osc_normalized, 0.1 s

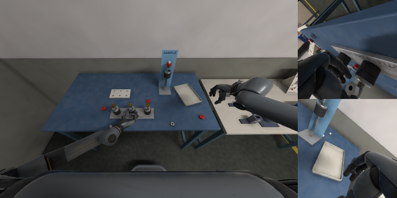R 501 -400 223, 0 1 -100, 100 0 0, 43, tips 16 17 123, 26 77 124, 6 76 124, -13 40 67. L 484 131 90, 100 1 0, -1 89 46, 36, tips 17 -21 123, 26 -73 124, 6 -73 124, -13 -40 66. Base. Head 0 52. Camera 125 0 697, 62 0 -79, 0 -100 0

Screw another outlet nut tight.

[0.000, 0.000, 0.000, 0.000, 0.000, 0.000, 0.11, 0.000, 0.000, 0.000, 0.000, 0.000, 0.000, 0.000, 0.000, 0.000, 0.000, 0.000, 0.000, 0.000, 0.000, 0.000, -0.097, 0.000, -0.003, 0.26, 0.000, 0.000, 0.000, 0.000, 0.000, 0.000, 0.000, 0.000, 0.000, 0.000, 0.000, 0.000, 0.000, 0.000, 0.000, 0.000, 0.000]
